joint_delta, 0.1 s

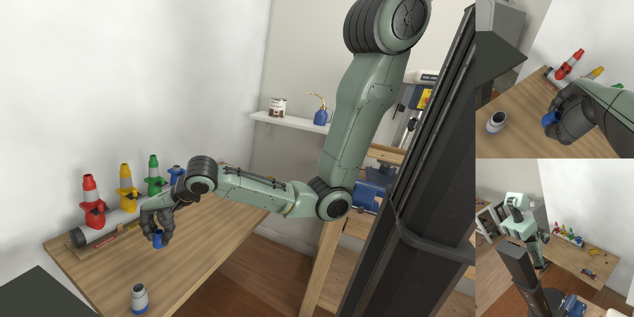R joints -35 -4 112 -24 -78 38, 488 208 143, 1 -1 -100, 100 -8 1, 24, tips 20 34 149, 31 77 150, 8 76 150, -13 51 68. Torso joints 799. Base. Camera 120 588 610, 35 -85 -38, -90 -41 10

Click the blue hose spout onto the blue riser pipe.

R423536459457463595485t502526492i498489497m500487494r500500500
